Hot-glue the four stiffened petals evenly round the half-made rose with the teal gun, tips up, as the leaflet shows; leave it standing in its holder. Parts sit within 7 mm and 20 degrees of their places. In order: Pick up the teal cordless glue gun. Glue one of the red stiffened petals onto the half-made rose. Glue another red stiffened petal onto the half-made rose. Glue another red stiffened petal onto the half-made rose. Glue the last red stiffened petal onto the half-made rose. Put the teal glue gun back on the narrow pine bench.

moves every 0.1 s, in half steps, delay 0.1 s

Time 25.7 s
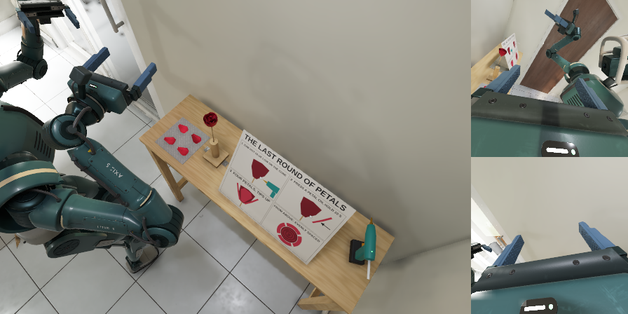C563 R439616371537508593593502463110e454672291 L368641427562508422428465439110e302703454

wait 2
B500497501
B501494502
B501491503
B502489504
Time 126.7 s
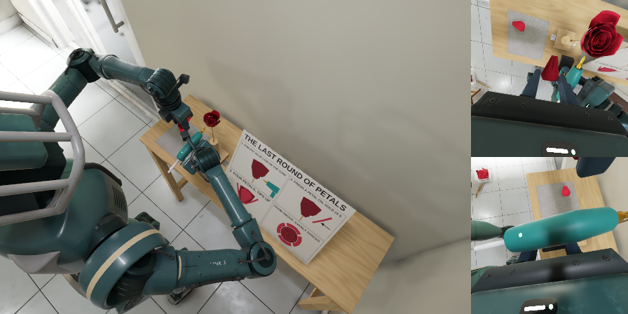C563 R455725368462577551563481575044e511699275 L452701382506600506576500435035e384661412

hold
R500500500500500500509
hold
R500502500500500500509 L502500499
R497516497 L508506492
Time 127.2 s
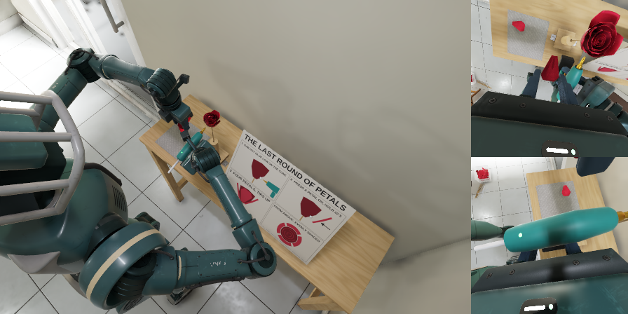C563 R455725368462577551563481575044e511699275 L452701382506600506576500435035e384661412

R494534492501500498509 L519514484
R494542490 L529524475
R494536492500500500509 L539528469
R497522495 L543530472
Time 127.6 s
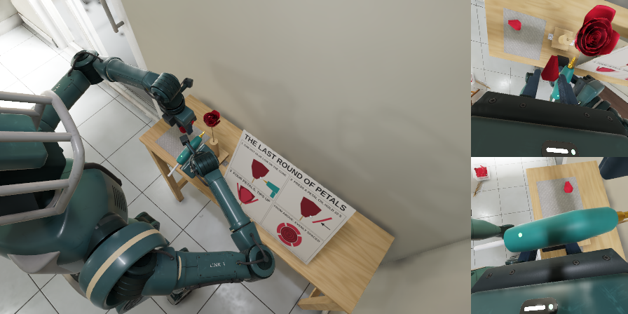C563 R454730367463578551563481575044e510702273 L456703379506600506576500435035e388663410

R499508498500500500509 L542530480
R500500500 L535524493
R500498500500500500509 L528518503
L514510508
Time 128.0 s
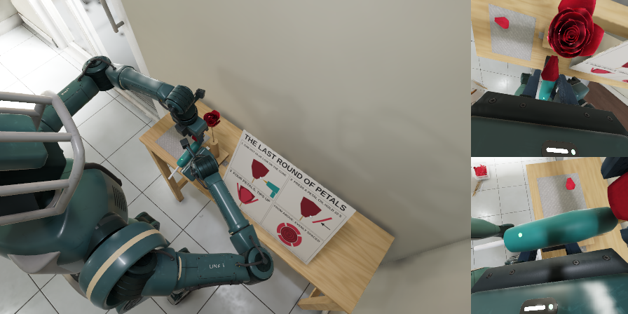C563 R454733367463578551563481575044e509703272 L464709374505600506576500435035e396665406

hold
hold
hold
L505498505
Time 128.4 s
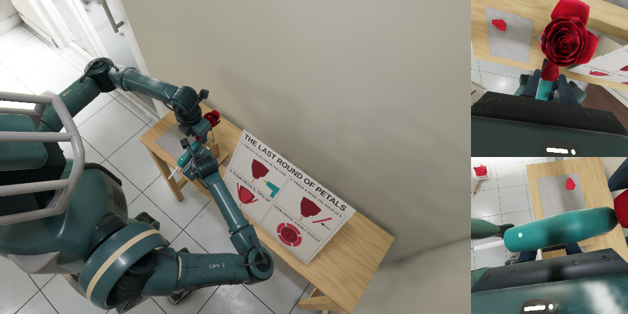C563 R454733367463578551563481575044e509703272 L466711375506600506576500435035e396665405

L508498510500502500500
L510494511
L506492508500502500500
L503488505
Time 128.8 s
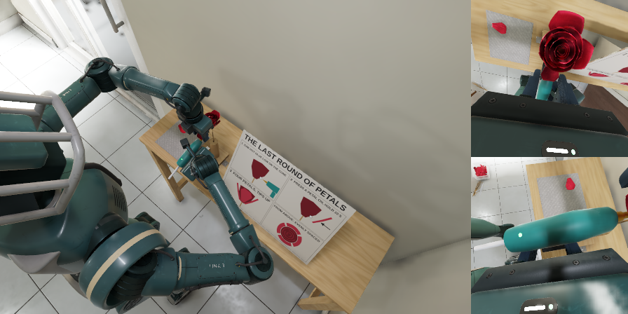C563 R454733367463578551563481575044e509703272 L468710377506600506576500435035e397665405

L501488502
L501486502
L503486503
L503486503
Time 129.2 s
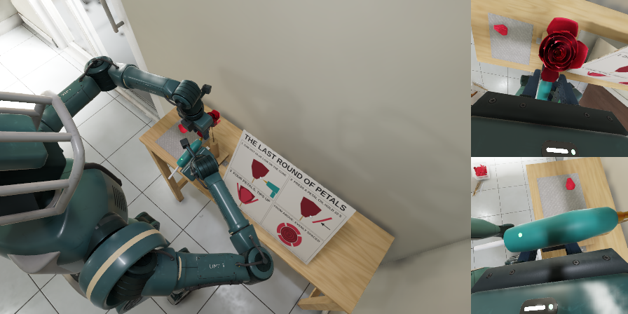C563 R454733367463578551563481575044e509703272 L468707378506600506575500434036e397664405

L503488503
L505488505
L505488505
L507490506
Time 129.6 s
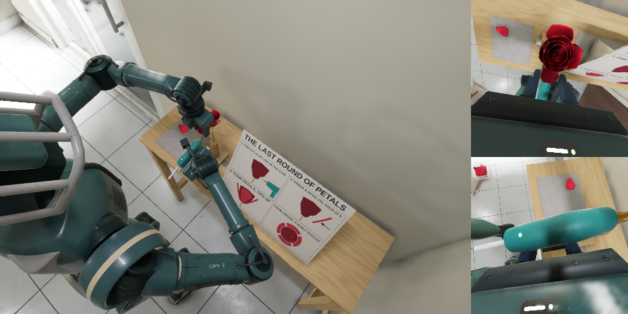C563 R454733367463578551563481575044e509703272 L469705379506600506575500434036e398662405

L506490508
L506490508
L506492508
L506494508
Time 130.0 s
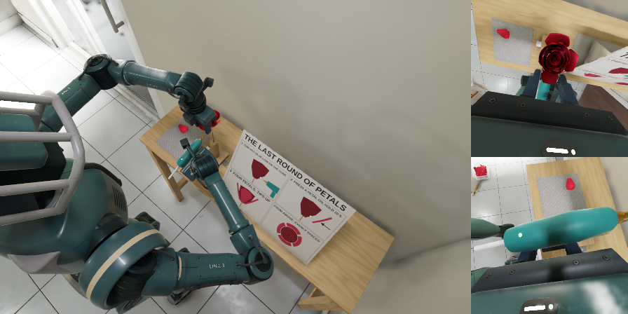C563 R454733367463578551563481575044e509703272 L470703380506600506575500434035e398661404

L506494508
L505496505
hold
L500500500
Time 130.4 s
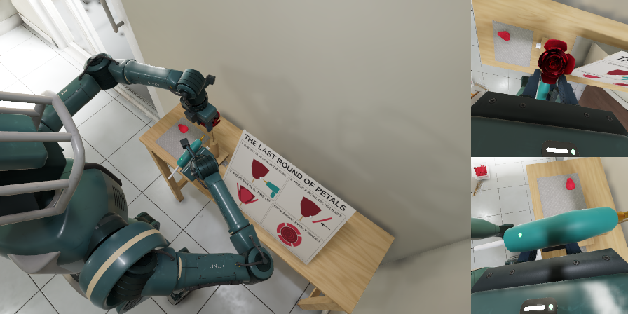C563 R454733367463578551563481575044e509703272 L471702382506600506575500434035e399660404

L500500500500500500497
R500498500 L500500500500500500509
R501486504
R504474509500502500500 L500500500500500500497
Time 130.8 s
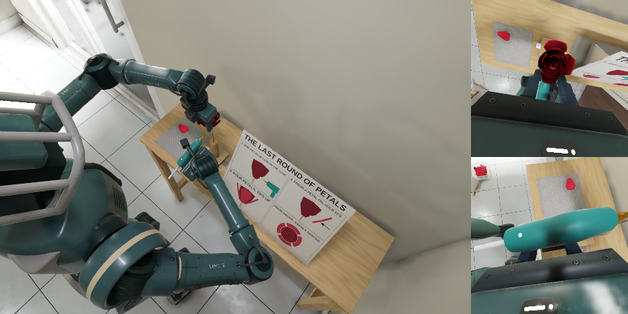C563 R454733367463578551563481575044e509703272 L471702382506600506575500434035e399660404

R507466512 L500500500500500500509
R507468512502502501500
R508478510 L498500499500500500497
R508490510500502500500 L498500499500500500509
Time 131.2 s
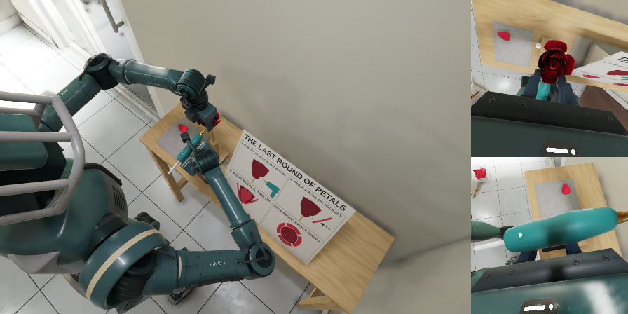C563 R455727369463577552564481574044e510701275 L472702382506600506575500434034e399660404

R508498508 L500500500
R507498506 L500500500500500500497
R503498503 L500500500500500500509
R501498502
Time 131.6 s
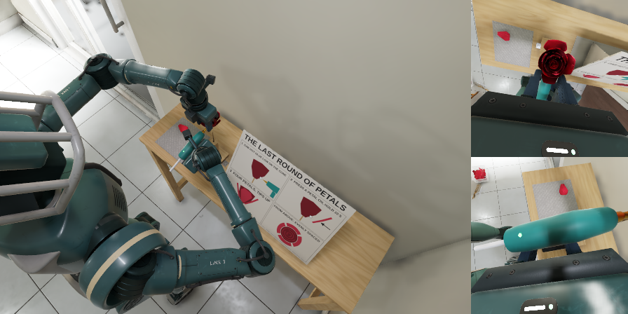C563 R457727371464578552565481574044e510700276 L471702382506600506575500434033e399660404

L500500500500500500497
L501500498500500500509
hold
L501500498500500500497
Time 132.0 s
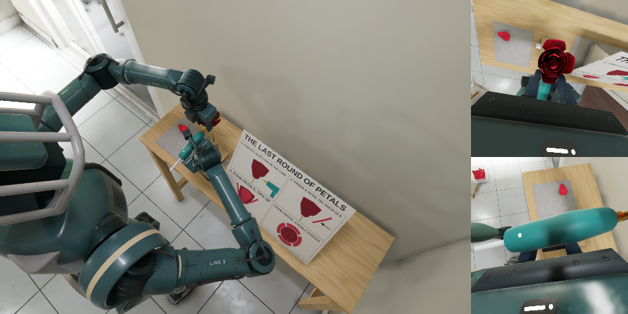C563 R457727371464577552565481574044e510700276 L472702382506600506575500434033e399660404

L500500500500502500509
hold
L498500499500500500500
hold
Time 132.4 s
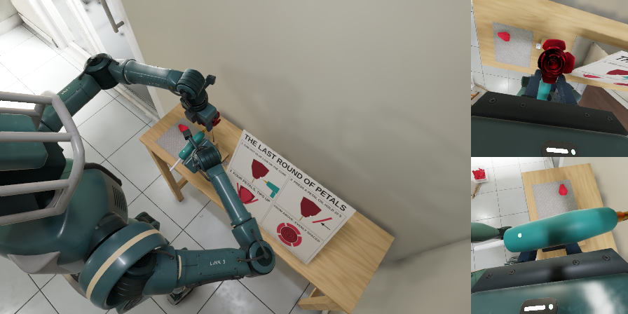C563 R457727371464577552565481574044e510700276 L472702382506600507575500434032e399660404

hold
R502498501 L500500500
R503498503 L500500500500500500510
L500500500500500500507
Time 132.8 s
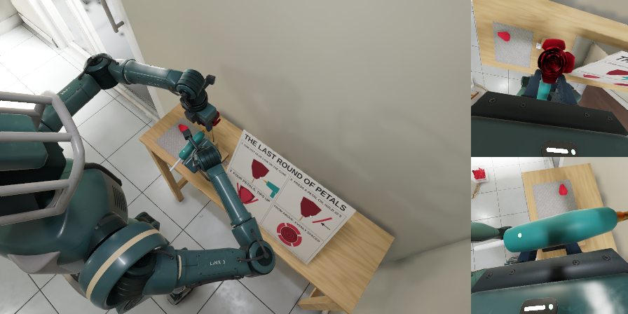C563 R457727371464578552565481574044e510700276 L471702382506600507575500434033e399660404

hold
hold
L500500500
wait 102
R490502489
R481508478
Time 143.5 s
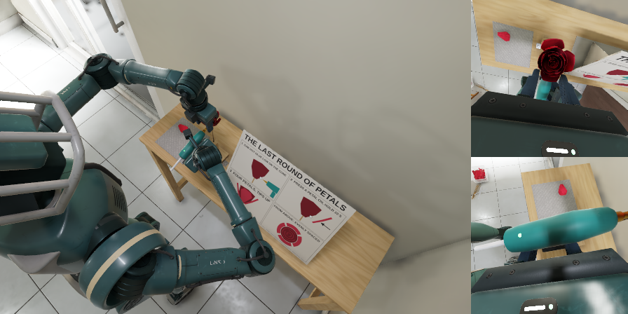C563 R457727371464578552565481574044e510700276 L471702382506600507575500434039e399660404

R479516476 L501500498498494501500
R484520481 L501502496495488505500
R490516489 L502504492492480506500
R497506495 L503504490492474506500
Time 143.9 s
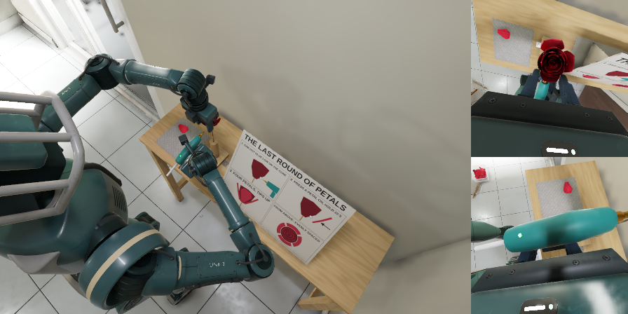C563 R453729367464577552565481574044e509702274 L472702381504600505578500437039e400660403

L504504491493468504500
L506502493493464502500
L507502496498464501500
L509500496499462502500
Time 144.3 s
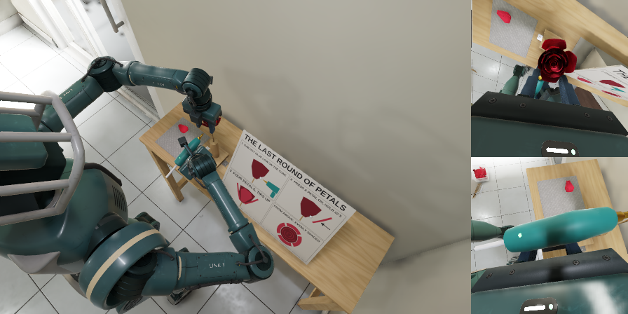C563 R453730367464577552565481574044e509702273 L472702380500600500590500455040e402661402

L509500496500462500500
L509500496500462500500
L511500499500462500500
L511500499500462500500
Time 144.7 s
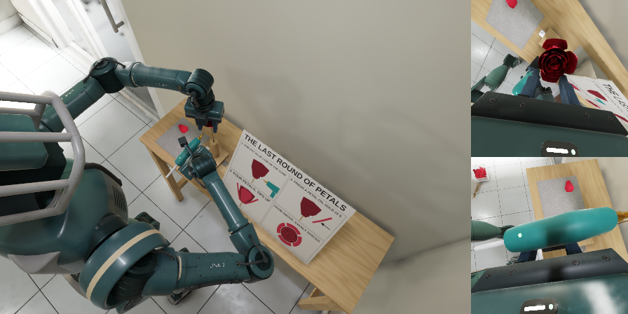C563 R453730367464577552565481574044e509702273 L474703379500600500598500481039e404661401

L510498501500464500500
L510498501500464500500
L510500501500462500500
L510500501500462500500
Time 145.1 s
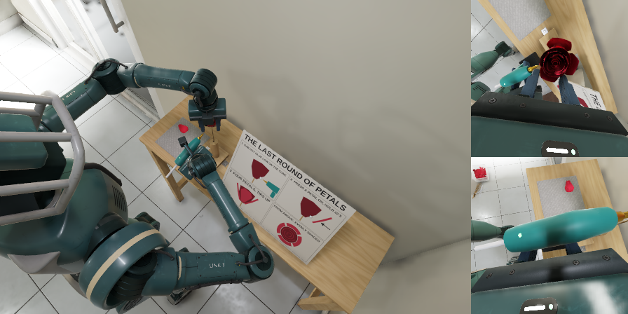C563 R453730367464577552565481574044e509702273 L476702379500600500600500508039e406661399

L510500503500462500500
L510500503500464500500
L509500504500464500500
L509500504500462500500
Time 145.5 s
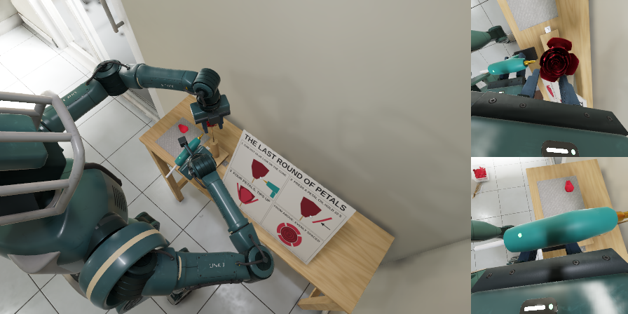C563 R453730367464577552565481574044e509702273 L479702379500600500594500535039e407661398

L509500504500462500500
L509500504500464500500
L507500506501468498500
L505500505501472498500
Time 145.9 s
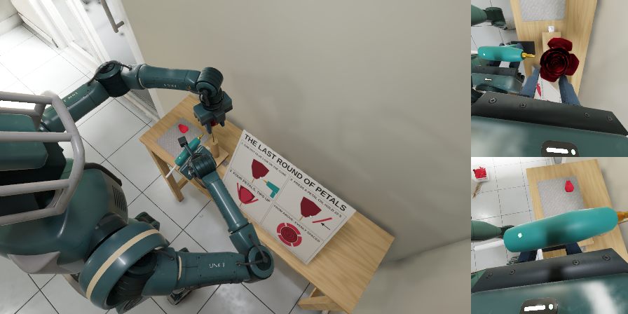C563 R453730367464577552565481574044e509702273 L480702380499600500581501559039e409660396

L503500505500478500500
L503500503500486500500
L502500501500494500500
hold
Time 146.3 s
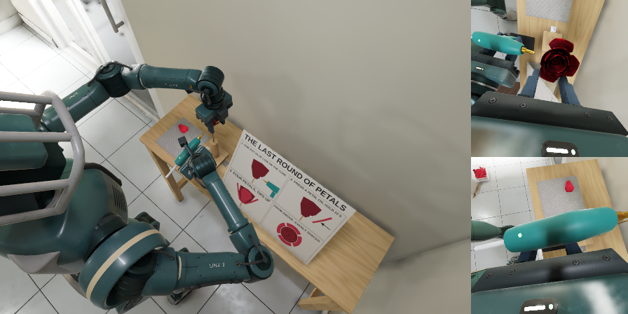C563 R453730367464577552565481574044e509702273 L481703381500600500571500571039e409660396

hold
L506498493500500500508
L511492488500500500511
L511466488
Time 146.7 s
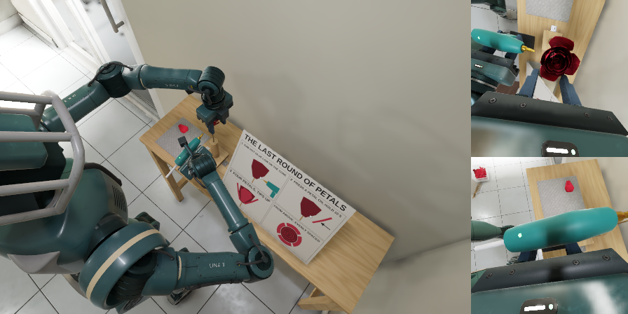C563 R453730367464577552565481574044e509702273 L482702380500600500570500572047e409660396

L505438495501500498500
L485430511508500492500
L466442526518500486500
L450462541524498479500e430468554
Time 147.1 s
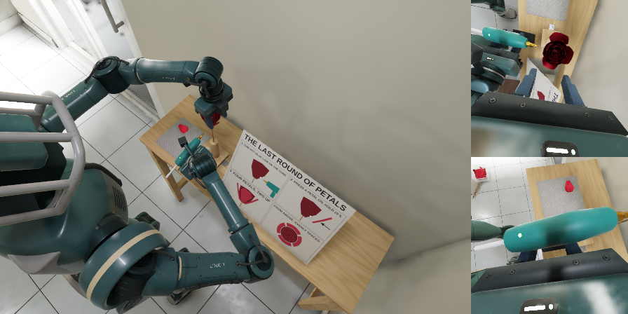C563 R453730367464577552565481574044e509702273 L481691381504600504570495571050e410655395

L440478546527498476500e416476559
L430498554529498477500e406492558
L425512559526500478500
L425534559519500484500
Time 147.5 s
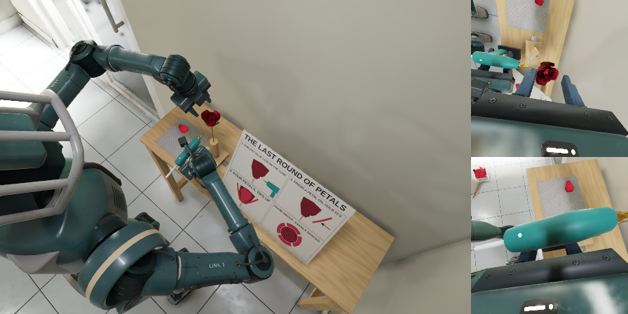C563 R453730367464577552565481574044e509702273 L469688391520595524566469569050e393650407

L427554557513498489500e410546536
L438574554505498497500
L446586548498498501500
L454594542492500506500
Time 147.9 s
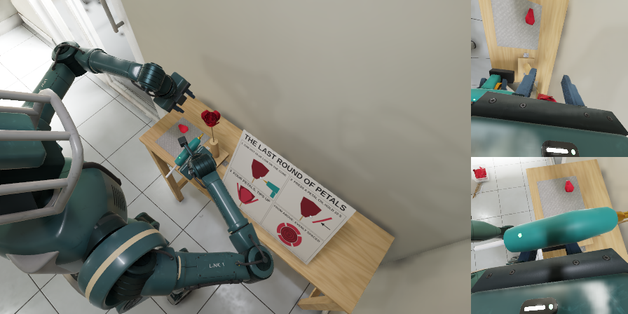C563 R453730367464577552565481574044e509702273 L455700403526592531563460567050e373658415

L459600537489500510500
L467604533487498511500
L472606530487498511500
L476606527486500513500
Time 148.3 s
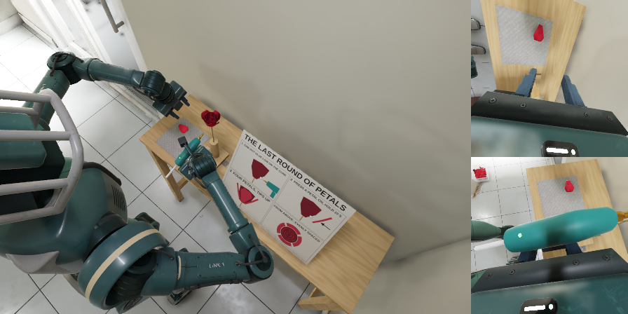C563 R453730367464577552565481574044e509702273 L447721410520595523565469570050e363668416

L477608525484500514500e497536495
L479608524482498514500e503532495
L482606522484498514500e508538492
L487598519486500515500e520540489
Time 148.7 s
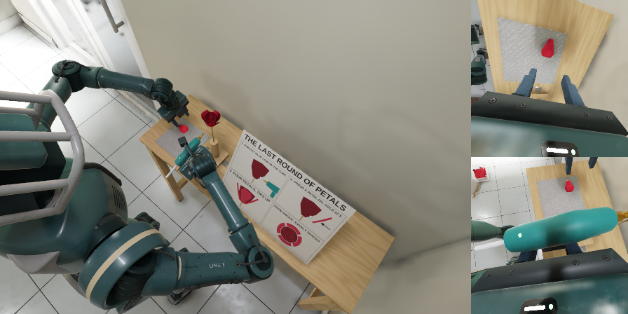C563 R453730367464577552565481574044e509702273 L442743415510599512566485573050e362677415

L492586514486500513500e526534488
L497564510489500512500
L498544506491500510500
L501522502
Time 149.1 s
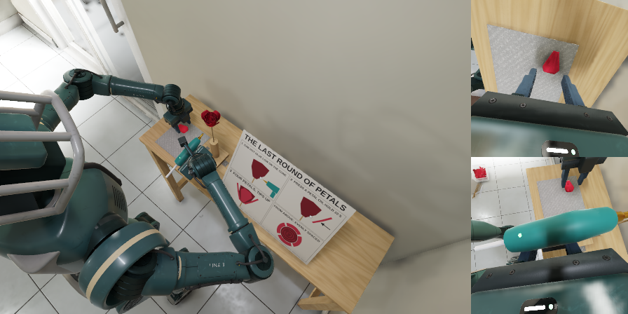C563 R453730367464577552565481574044e509702273 L441759418500600502567498574050e367684413

hold
L500498500500500500500
L500498500
hold
L500500500500500500497
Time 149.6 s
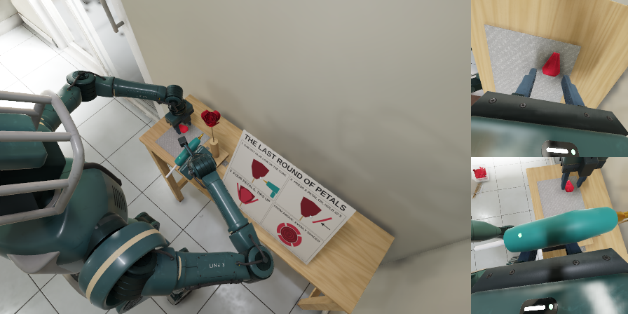C563 R453730367464577552565481574044e509702273 L441761418499600501567500574050e369685412

L499504502500504500496
L499508502500508500500
L499514502500510500497
L499516502500510500500
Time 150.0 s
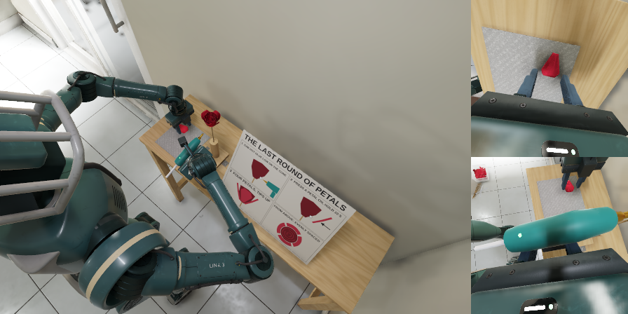C563 R453730367464577552565481574044e509702273 L441762419499600501570500571043e370685412

L499518502
L499516502
L500510500
hold
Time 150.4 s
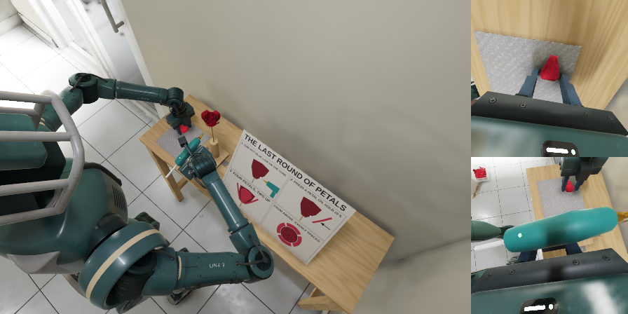C563 R453730367464577552565481574044e509702273 L441766419499600501572500569043e370687411

hold
L500500500500502500497
L500500500500502500496
hold
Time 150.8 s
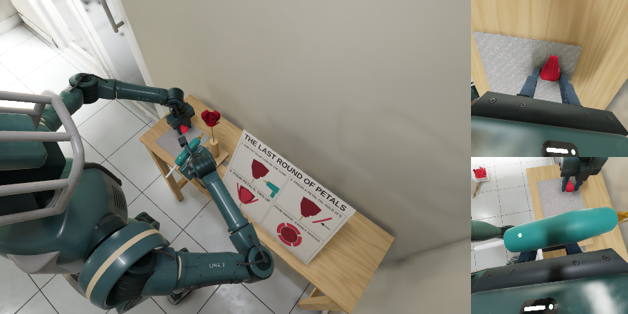C563 R453730367464577552565481574044e509702273 L441766419499600501573500568040e370687411

hold
hold
L500500500500500500497
L500500500500500500496
hold
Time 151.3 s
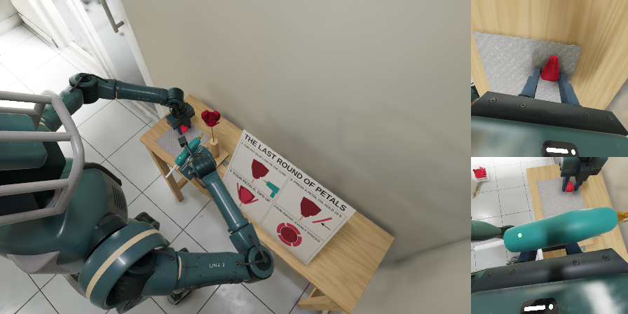C563 R453730367464577552565481574044e509702273 L441766419499600501573500568037e370687411

hold
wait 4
L500500500500500500497
L500500500500500500509
hold
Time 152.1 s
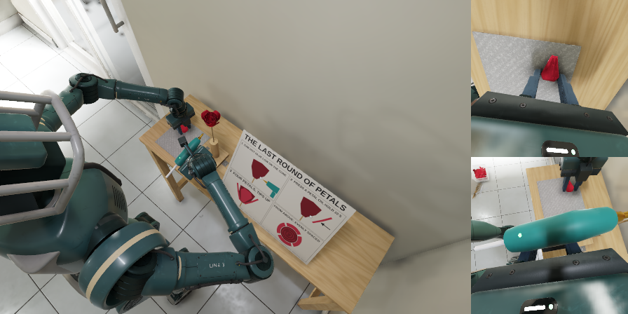C563 R453730367464577552565481574044e509702273 L441766419499600501573500568035e370687411

L500500500500500500497
L500500500500500500509
hold
L498500499500500500497
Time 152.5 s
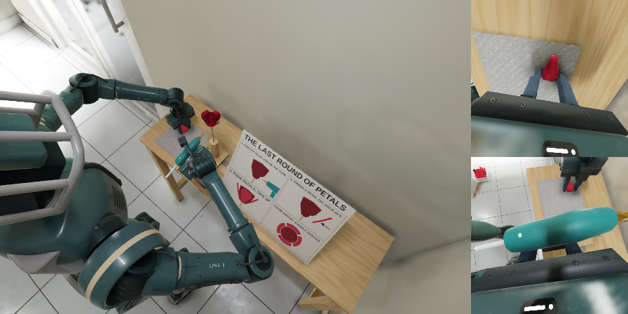C563 R453730367464577552565481574044e509702273 L441766419499600501573500568034e370687411

L498500499500500500509
hold
L500500500500500500497
hold
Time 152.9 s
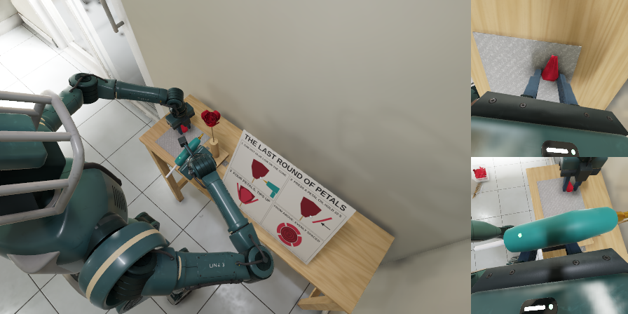C563 R453730367464577552565481574044e509702273 L440766419499600501573500568033e370687411

hold
hold
hold
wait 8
R505494503 L501480498
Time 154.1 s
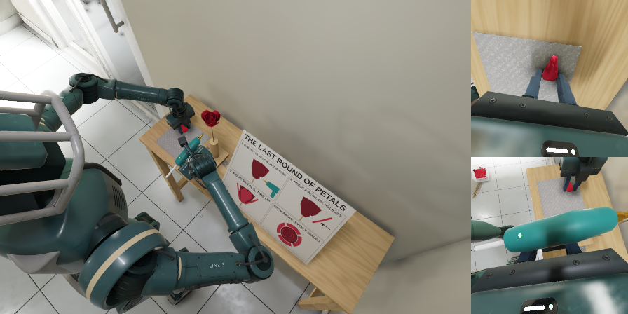C563 R453730367464577552565481574044e509702273 L440766419499600501573500568030e370687411

R510490509500498500500 L501460496502502499500
R512490509 L506442493510516494500
R509492506500498500500 L508436486519530491500
R505494503 L512432478526542488500
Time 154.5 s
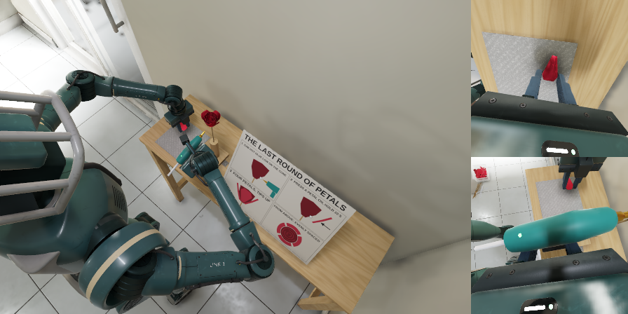C563 R455729368463578551564481574044e510701274 L441759418501600504576497565030e368684413

L513430472528546487500
L516426471528550487500
L516426469527552491500
L515422465526552494500
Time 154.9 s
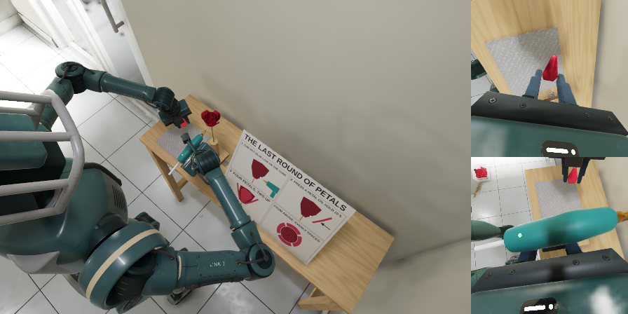C563 R455729369463578551564481575044e510701274 L444744413514597521591479536030e363677415

L517420459527552501500e507458506
L518418455523554506500e517450505
L519418451520556511500e524448502
L517418444512556518500e533448498
